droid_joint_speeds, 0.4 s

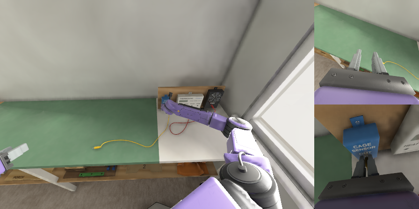R joints 51 61 118 96 6 75 51, 640 -409 78, 66 -34 -67, -45 -89 0, 12. L joints 107 95 81 133 48 54 25, 527 317 281, 84 -17 -52, -20 -98 0, 34. Torso joints 734. Base. Head -29 41. Camera 124 -41 658, 66 -36 -66, -48 -88 0

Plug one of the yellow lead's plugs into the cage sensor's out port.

[-0.01, 0.00, 0.00, 0.01, -0.02, 0.00, 0.02, 0.72, 0.00, 0.00, 0.00, 0.00, 0.00, 0.00, 0.00, 0.64, 0.000, 0.000, 0.000, 0.000, 0.00, 0.00]
